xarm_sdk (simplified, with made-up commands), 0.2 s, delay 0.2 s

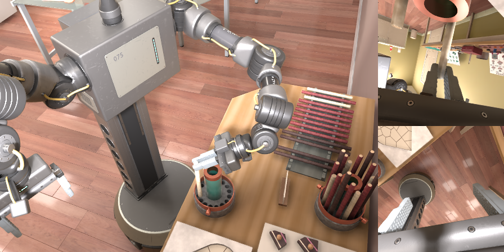R 420 -480 1248, 0 0 -100, 0 -100 0, 110. L 473 -95 1052, -60 -71 -38, 77 -64 0, 13. Base. Camera 901 -459 1813, -53 44 -73, 71 70 -10
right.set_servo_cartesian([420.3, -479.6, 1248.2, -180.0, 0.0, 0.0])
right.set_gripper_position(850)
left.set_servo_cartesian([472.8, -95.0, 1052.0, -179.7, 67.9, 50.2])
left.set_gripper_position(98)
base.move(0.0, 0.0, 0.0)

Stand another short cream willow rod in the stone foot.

right.set_servo_cartesian([420.2, -479.6, 1248.3, -180.0, 0.0, 0.0])
left.set_servo_cartesian([472.9, -94.7, 1042.7, -179.8, 67.9, 50.1])
left.set_gripper_position(0)
